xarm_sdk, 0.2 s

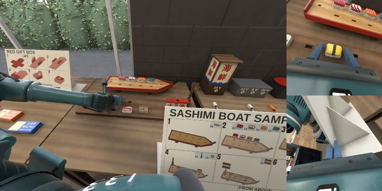R 337 -363 907, -46 77 -44, 83 21 -51, 3. L 502 341 801, 76 20 -62, 26 -97 0, 66. Base. Head 20 40. Camera 110 29 1218, 73 26 -64, 34 -94 0
right.set_servo_cartesian([336.9, -363.1, 906.7, -130.6, -47.6, 63.5])
right.set_gripper_position(21)
left.set_servo_cartesian([501.6, 341.2, 800.7, -180.0, -51.9, 14.8])
left.set_gripper_position(508)
base.move(0.0, 0.0, 0.0)
head.move(19.8, 39.6)

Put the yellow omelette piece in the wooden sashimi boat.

right.set_servo_cartesian([336.7, -363.0, 907.4, -130.0, -47.9, 63.1])
right.set_gripper_position(3)
left.set_servo_cartesian([501.3, 340.9, 796.5, -180.0, -51.8, 14.7])
base.move(-0.1, 0.0, 0.0)
head.move(19.8, 39.5)
